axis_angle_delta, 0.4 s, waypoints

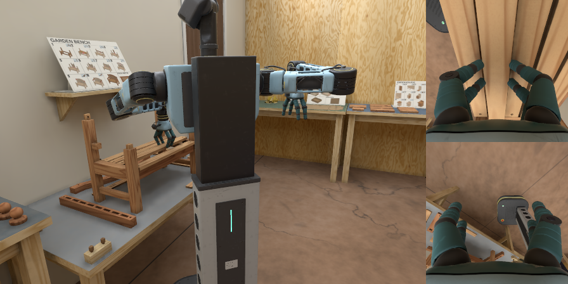R 218 -470 410, 0 0 -100, -100 0 0, 112, tips 19 -66 131, 19 66 131, -19 66 131, -19 -66 131. L 533 129 242, 0 0 -100, 70 71 0, 38, tips 19 26 130, 19 -28 131, -19 -28 131, -19 27 131. Base. Camera -915 273 648, 92 -27 -27, -29 -96 -3

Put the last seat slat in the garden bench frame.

right position: 0.0 0.0 0.0; rotation: -0.92 -0.39 -0.07 0.1; thumb: 0.0 0.0 0.0; index: 0.0 0.0 0.0; middle: 0.0 0.0 0.0; ring: 0.0 0.0 0.0
left position: -0.1 -0.1 -1.0; rotation: -0.24 0.95 -0.19 0.1; gripper: 2.4; thumb: 0.0 -2.3 -0.9; index: 0.1 3.8 -1.8; middle: 0.0 3.8 -1.8; ring: 0.1 -3.7 -1.7
base: 0.0 0.0 0.0
